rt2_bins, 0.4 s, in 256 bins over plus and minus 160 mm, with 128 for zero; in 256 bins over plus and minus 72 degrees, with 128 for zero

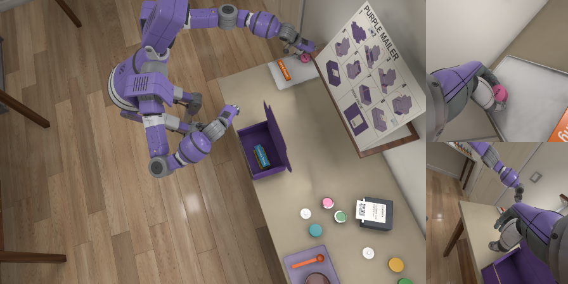R 409 -219 147, 8 20 -98, 37 90 22, 35, tips 15 22 125, 21 72 125, 4 72 125, -12 72 122. L 765 167 23, 1 0 -100, -100 2 -1, 43, tips 15 -17 124, 21 -75 125, 4 -76 125, -13 -70 122. Base. Camera 605 -859 1599, -17 33 -93, 99 7 -15

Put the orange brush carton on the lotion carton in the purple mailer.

0 168 181 121 124 131 112 162 128 128 128 128 128 128 128 128 128 128 128 128 128 128 131 128 128 128 180 128 128 128 128 129 128 128 128 128 128 129 128 128 128 128
